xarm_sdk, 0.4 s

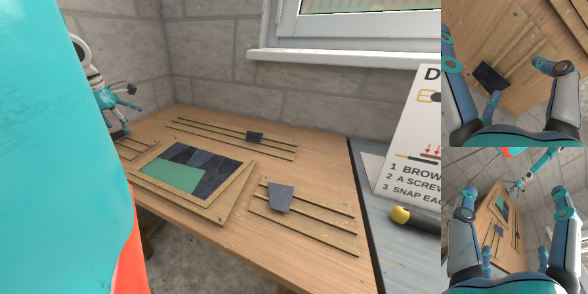R 335 -90 206, -35 93 -7, 89 36 27, 126, tips 0 -73 123, 72 0 123, 0 72 123, -72 0 123. L 140 631 71, 14 7 -99, 43 -90 0, 71, tips 0 42 123, 96 0 108, 0 -42 123, -96 0 108. Base. Head 54 34. Camera 128 71 313, 49 67 -57, 81 -59 0
right.set_servo_cartesian([335.0, -90.3, 205.9, 104.3, -73.7, -173.0])
right.set_gripper_position(850)
right.move_thumb(0.0, -72.6, 123.2)
right.move_index(72.4, 0.0, 123.3)
right.move_middle(0.0, 72.4, 123.3)
right.move_ring(-72.4, 0.0, 123.3)
left.set_servo_cartesian([140.3, 631.0, 71.3, -179.7, -9.0, 25.2])
left.set_gripper_position(476)
left.move_thumb(0.0, 42.1, 123.3)
left.move_index(96.2, 0.0, 108.3)
left.move_middle(0.0, -42.0, 123.3)
left.move_ring(-96.1, 0.0, 108.2)
base.move(0.0, 0.0, 0.0)
head.move(53.9, 34.4)

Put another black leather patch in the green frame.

right.set_servo_cartesian([335.2, -90.3, 205.9, 104.4, -73.6, -173.0])
left.set_servo_cartesian([118.0, 684.2, 59.3, -179.9, -10.1, 24.5])
left.set_gripper_position(480)
left.move_thumb(0.0, 42.3, 123.3)
left.move_index(95.9, 0.0, 108.7)
left.move_middle(0.0, -42.3, 123.3)
left.move_ring(-95.6, 0.0, 108.9)
base.move(-0.1, 0.1, 0.0)
